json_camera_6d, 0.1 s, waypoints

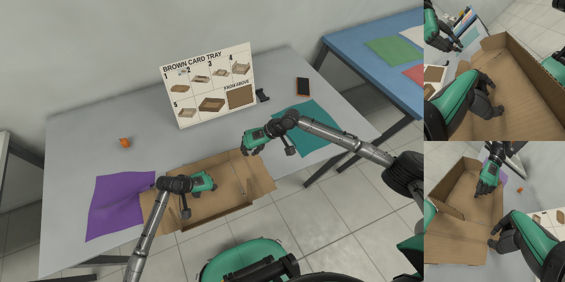R 153 51 785, 4 52 86, -100 8 0, 3, tips 15 34 125, 16 59 125, 6 44 75, -10 40 66, -21 39 60. L -25 208 791, 4 51 86, -91 37 -18, 31, tips 15 -16 124, 15 -79 125, 6 -44 74, -10 -40 66, -22 -39 60. Base. Camera 1601, -4 -51 -86
{"right": {"position": [0.153, 0.051, 0.785], "rotation": [0.066, 0.853, -0.518, -0.997, 0.078, 0.001], "gripper": 0.003, "thumb": [0.015, 0.034, 0.125], "index": [0.016, 0.059, 0.125], "middle": [0.006, 0.044, 0.075], "ring": [-0.010, 0.040, 0.066], "little": [-0.021, 0.039, 0.060]}, "left": {"position": [-0.025, 0.208, 0.791], "rotation": [0.404, 0.776, -0.484, -0.914, 0.365, -0.178], "gripper": 0.031, "thumb": [0.015, -0.016, 0.124], "index": [0.015, -0.079, 0.125], "middle": [0.006, -0.044, 0.074], "ring": [-0.010, -0.040, 0.066], "little": [-0.022, -0.039, 0.060]}, "base": [0.000, 0.000, 0.000]}

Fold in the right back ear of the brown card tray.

{"right": {"position": [0.139, 0.013, 0.811], "rotation": [0.006, 0.856, -0.517, -0.999, 0.025, 0.031], "gripper": 0.002, "thumb": [0.015, 0.034, 0.125], "index": [0.015, 0.060, 0.125], "middle": [0.006, 0.044, 0.075], "ring": [-0.010, 0.040, 0.066], "little": [-0.021, 0.039, 0.059]}, "left": {"position": [-0.025, 0.214, 0.801], "rotation": [0.405, 0.772, -0.491, -0.913, 0.368, -0.176], "gripper": 0.016, "thumb": [0.015, -0.027, 0.123], "index": [0.016, -0.069, 0.125], "middle": [0.006, -0.044, 0.071], "ring": [-0.010, -0.040, 0.063], "little": [-0.021, -0.039, 0.057]}, "base": [0.000, 0.000, 0.000]}
